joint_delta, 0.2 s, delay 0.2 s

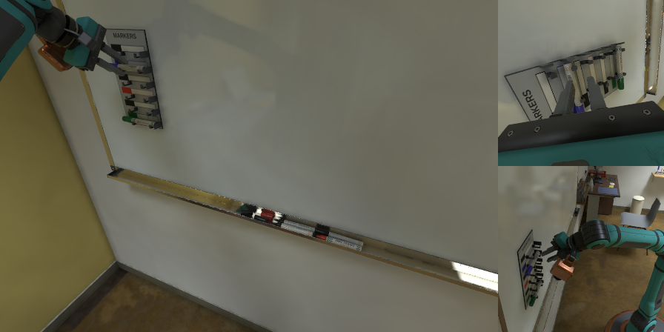R joints -58 -4 75 -37 72 -49, 500 469 1317, 77 16 -61, -58 -22 -79, 23. Camera 221 -278 1432, 63 59 -52, 69 -73 1

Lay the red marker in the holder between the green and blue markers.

R590416637564415443500
